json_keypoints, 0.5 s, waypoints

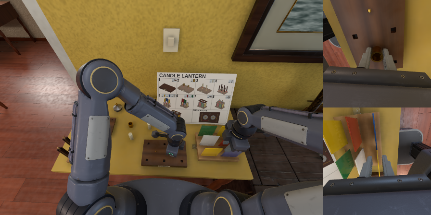R 308 -265 954, 0 0 -100, -100 0 0, 22. L 318 -40 845, 0 0 -100, 97 -24 0, 27. Base. Camera 48 3 1528, 62 3 -78, 5 -100 0
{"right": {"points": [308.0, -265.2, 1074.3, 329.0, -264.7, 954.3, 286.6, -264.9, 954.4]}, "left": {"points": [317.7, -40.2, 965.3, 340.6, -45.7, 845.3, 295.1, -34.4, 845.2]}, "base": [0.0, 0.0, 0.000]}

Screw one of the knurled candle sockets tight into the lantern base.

{"right": {"points": [308.4, -265.6, 1073.8, 329.4, -265.1, 953.8, 286.9, -265.2, 953.9]}, "left": {"points": [317.5, -41.0, 965.2, 319.5, -60.1, 845.2, 315.1, -21.4, 845.3]}, "base": [0.1, 0.0, 0.000]}
